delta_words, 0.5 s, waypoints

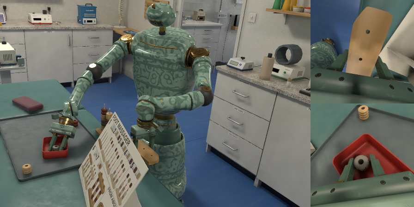R -399 742 1187, -17 70 -69, -97 -1 23, 40. L 2 673 1124, 1 100 0, -83 0 -55, 68. Base. Camera 1463, 3 37 93, 100 -8 0

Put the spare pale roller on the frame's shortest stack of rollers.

R up 25 away 3 tipaway 0 L left 1 up 1 tipaway 0 close 5 B500500500
